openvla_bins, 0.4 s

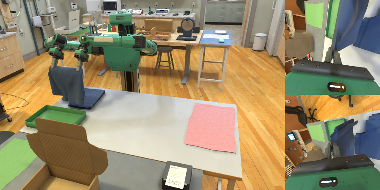R -625 -197 1560, -17 98 -14, 25 18 95, 8. L -431 -170 1497, -16 98 -15, 26 19 95, 7. Base. Camera 854, -3 -88 -47

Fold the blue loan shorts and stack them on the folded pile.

143 143 97 129 125 126 13 143 142 101 129 123 125 15 104 124 122
